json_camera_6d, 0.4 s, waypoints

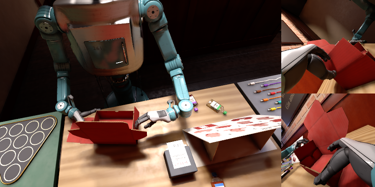R -226 141 816, 98 -2 22, 17 71 -68, 96, tips 15 -17 120, 21 97 125, 6 101 125. L 6 157 728, -65 63 42, 70 26 67, 46, tips 15 -18 124, 21 -77 125, 4 -81 125. Base. Camera 808, -6 -57 -82
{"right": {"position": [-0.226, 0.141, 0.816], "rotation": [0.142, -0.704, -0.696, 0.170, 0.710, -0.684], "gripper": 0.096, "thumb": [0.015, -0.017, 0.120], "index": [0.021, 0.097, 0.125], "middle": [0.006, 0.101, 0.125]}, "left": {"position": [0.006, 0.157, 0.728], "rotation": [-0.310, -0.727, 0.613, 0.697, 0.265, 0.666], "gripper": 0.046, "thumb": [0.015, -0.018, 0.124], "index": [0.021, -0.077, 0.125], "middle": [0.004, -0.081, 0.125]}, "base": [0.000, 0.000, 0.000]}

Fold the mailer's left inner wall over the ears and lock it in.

{"right": {"position": [-0.226, 0.141, 0.817], "rotation": [0.141, -0.699, -0.701, 0.173, 0.714, -0.678], "gripper": 0.096, "thumb": [0.015, -0.016, 0.120], "index": [0.021, 0.097, 0.125], "middle": [0.004, 0.101, 0.125]}, "left": {"position": [-0.026, 0.164, 0.740], "rotation": [-0.252, -0.706, 0.662, 0.751, 0.289, 0.594], "gripper": 0.056, "thumb": [0.015, -0.012, 0.124], "index": [0.022, -0.085, 0.125], "middle": [0.004, -0.081, 0.125]}, "base": [0.000, 0.000, 0.000]}
